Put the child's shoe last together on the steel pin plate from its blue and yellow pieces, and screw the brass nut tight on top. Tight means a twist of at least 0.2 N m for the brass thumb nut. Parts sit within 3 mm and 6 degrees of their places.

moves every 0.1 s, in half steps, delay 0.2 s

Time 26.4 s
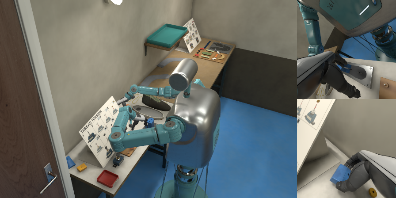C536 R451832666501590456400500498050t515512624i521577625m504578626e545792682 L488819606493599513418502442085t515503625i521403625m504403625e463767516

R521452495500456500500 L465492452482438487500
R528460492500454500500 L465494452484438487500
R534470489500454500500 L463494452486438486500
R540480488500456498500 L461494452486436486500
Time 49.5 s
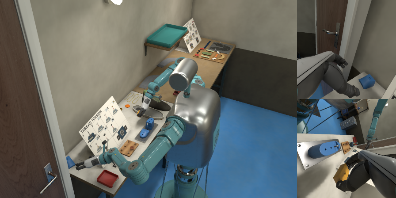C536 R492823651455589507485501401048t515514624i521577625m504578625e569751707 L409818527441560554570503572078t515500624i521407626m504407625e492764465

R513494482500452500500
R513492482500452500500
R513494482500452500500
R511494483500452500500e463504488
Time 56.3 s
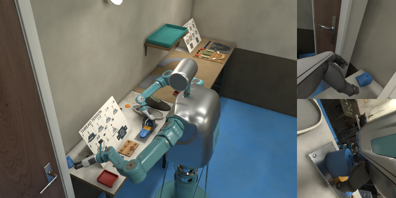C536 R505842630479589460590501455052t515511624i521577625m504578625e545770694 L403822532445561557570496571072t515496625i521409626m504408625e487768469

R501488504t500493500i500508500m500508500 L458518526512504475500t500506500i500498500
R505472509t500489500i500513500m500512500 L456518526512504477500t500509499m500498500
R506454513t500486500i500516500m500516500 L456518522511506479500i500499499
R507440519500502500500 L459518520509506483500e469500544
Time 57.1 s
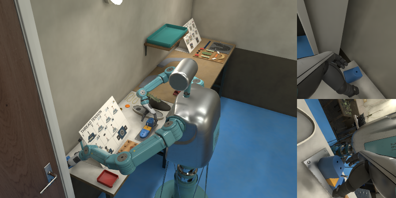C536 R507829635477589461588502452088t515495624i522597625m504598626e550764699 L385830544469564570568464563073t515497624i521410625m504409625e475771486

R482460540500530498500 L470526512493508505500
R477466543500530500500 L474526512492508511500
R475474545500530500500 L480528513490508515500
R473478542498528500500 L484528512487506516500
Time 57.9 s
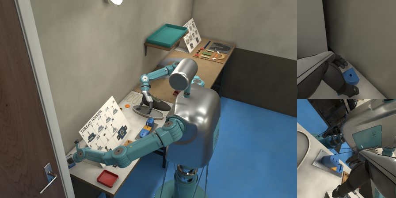C536 R498813653463589473560500420088t515495625i522598625m504598626e563756706 L374842550470569566579478558073t515497624i521409625m504409625e470779503

L500502500500500502500
hold
hold
Lm500499500
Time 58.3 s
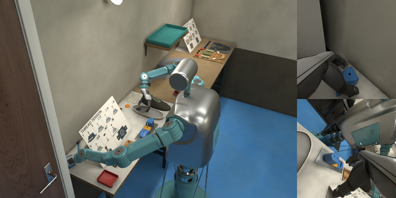C536 R496812655463589474558500418088t515495625i522598625m504598626e563756706 L374843550468569565580482558073t515497624i521409625m504410625e470780503

Lt500496500i500504500m500503500
L502500502t500490500i500510500m500508500
L503502505500502502500t500487500i500513500m500512500
Lt500487500i500513500m500512500
Lt500489500i500512500m500512500
Lt500495500i500511500m500512500
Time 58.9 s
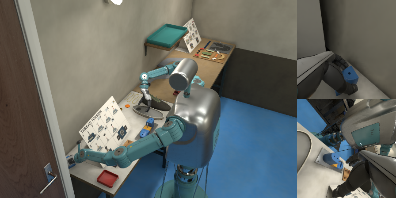C536 R496812655463589474558500419088t515495625i522598625m504598626e563756706 L375844551468569565580483557052t515487624i521421625m504419625e470781503

Lt500496500i500501500m500501500
Lt501484497i499505498m500502498
Lt502473494i499510497m500504497
Lt502473494i499514497m500507497
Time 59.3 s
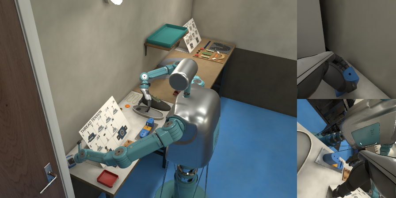C536 R496812655463589474558500419088t515495625i522598625m504598626e563756706 L375843551468569565580483557046t515486625i521426626m504424626e470781503

Lt502474494i500518496m500511497
hold
L500498498500500498500
L499492496503498494500
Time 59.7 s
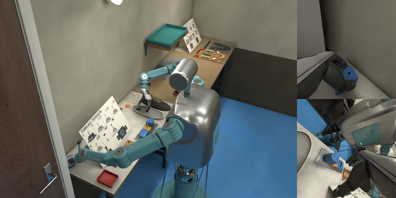C536 R496812655463589474558500419088t515495625i522598625m504598626e563756706 L375843551468569565580483557043t515482624i521425625m504423625e470781503

L499482492506496489500
L506474487510494485500
L515470484513492482500e499470469
L523466483513490482500
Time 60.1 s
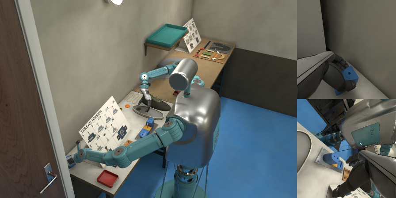C536 R496812655463589474558500419088t515495625i522598625m504598626e563756706 L375841550471568567578477558043t515483624i522426625m504423625e470778501

L529466484512490486500
L537468483509490491500
L541472482504492499500
L545472481499492508500
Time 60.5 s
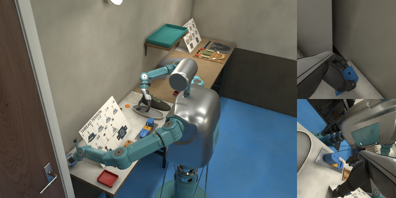C536 R496812655463589474558500419088t515495625i522598625m504598626e563756706 L379835547473566571571464561043t515483624i522426625m504423625e471773494

L548474479496492516500
L548476477491494521500
L546478477488496523500
L544480476488498525500
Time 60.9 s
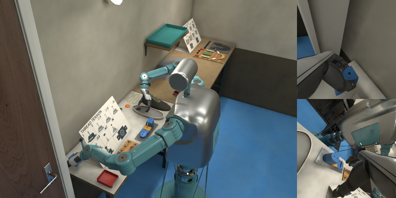C536 R496812655463589474558500419088t515495625i522598625m504598626e563756706 L390828542463564568569469566043t515483624i522426625m504423625e479770479

L542480476488498525500
L540480474488498525500
L539478470488498525500
L542476466488498523500
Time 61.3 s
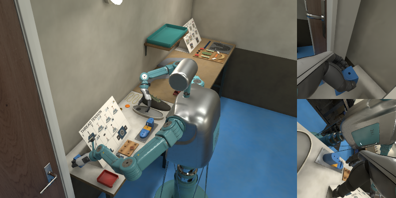C536 R496812655463589474558500419088t515495625i522598625m504598626e563756706 L398824537452563561571486569043t515483624i522426625m504423625e484770473

L540476466491500517500
L526484476495500509500
L512492488
L505498495
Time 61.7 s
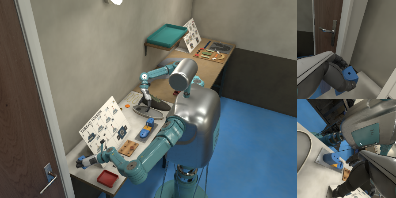C536 R496812655463589474558500419088t515495625i522598625m504598626e563756706 L407818529441559555571505571043t515483624i522426625m504423625e491766465

hold
hold
hold
hold
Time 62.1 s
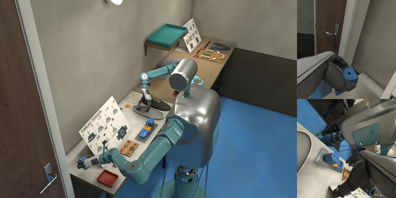C536 R496812655463589474558500419088t515495625i522598625m504598626e563756706 L408818528440559555570505571043t515483624i522426625m504423625e492765465

Rt500499500i499502500m500494499
Rt500497500i497504500m500472492
Rt500495499i495506499m501452471
Rt500494498i495505498m502456455
Rm503475461
Rm501493482
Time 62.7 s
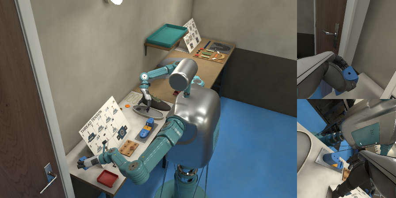C536 R496812655463589474558500419075t515491624i518604625m504558607e563756706 L408818528440559555570505571043t515483624i522426625m504423625e492765465

Rm500498493
Rm500500496
hold
hold
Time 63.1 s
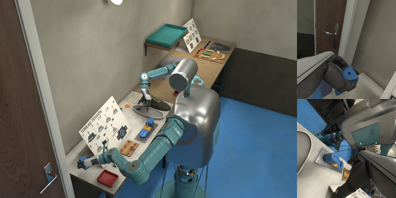C536 R496812655463589474558500419070t515488623i516601625m506544578e563756706 L408818528440559555570505571043t515483624i522426625m504423625e492765465

Lt503473493i499517496m500510498
Rt500506502i499499500 L502498500
R486506510502506500500t500514502i499494500 L510478498500492502500
R470512522502514500500t501516500i500490500e488498496 L521452497500484502500
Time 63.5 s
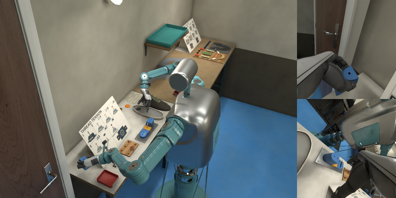C536 R496812655463589474558500419068t515489623i515600625m506544575e563756706 L408818528441559555570505571043t515482624i521426625m504423625e492765465

R466514525500522500500t500513496 L533428507496480497500
R468512521500530500500t500510491i500496498 L544418517491482491500
R473512520500536498500t500511484i500494490 L551430534489496482500
R475510518500536498500t501508488i501489483 L553452553489512476500e484486510
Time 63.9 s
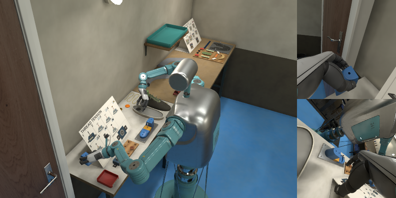C536 R489815660459589480545501411044t515507620i515589626m506544575e562756705 L415804529435561545561506579043t515482624i521426625m504423625e492762464

R473510516500536500500t500504492i501491484 L549474564492522474500e480488513
R473510516500536500500t500502498i500500499 L544490567496528475500
R475508516500536500500t500508497i500498504m500500498 L544504569497530477500
R475508516500536500500t500501500i500500499m500500499 L542510571499532480500
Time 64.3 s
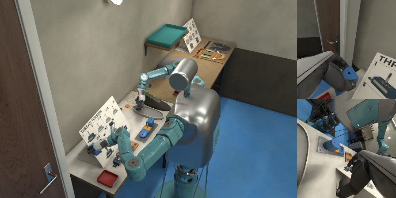C536 R484817664457590492519500402031t516515608i516579611m506544575e564757706 L426798542454574549571499570043t515482624i521426625m504423625e488760467

R475508516500536500500t500504500i501493494m500500498e504492503 L543512575501534480500
R475510516500536500500t500497500i499504499m500500501e502492500 L545514580503534482500
R475510516500536500500i500501497e500492500 L546518582504534484500
R473508516500536500500e496490499 L548520582506534487500
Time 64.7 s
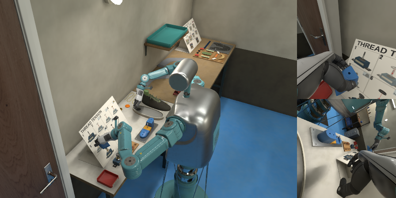C536 R478819668457590504492500400026t516519607i516576610m506544573e564756706 L436801558478579557585487551043t515482624i521426625m504423625e483763472

R473510516500536500500e492490499 L552520583506534489500
R473510516500536500500e486486496 L554518585505534491500
R475510516500536500500 L558516586507534493500
R475510516500536500500 L560516584507534495500
